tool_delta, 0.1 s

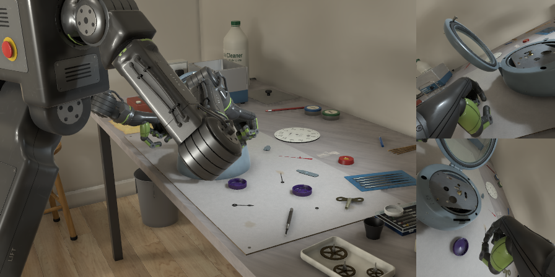R 64 462 1216, 23 96 -14, 50 1 87, 0, tips 18 38 106, 19 53 108, 6 44 71, -10 40 64, -22 39 58. L -154 528 1472, 37 93 -1, -79 31 -53, 3, tips 17 -34 107, 18 -60 107, 6 -43 74, -10 -40 66, -21 -39 59. Base. Camera 554, -1 33 94, 100 4 0

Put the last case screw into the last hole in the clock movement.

R543519485495498483500t500501500i500499499m500500500r500500500l500500500 L500500500500500500501t500500500i500500500m500500499r500500500l500500500 B500500500
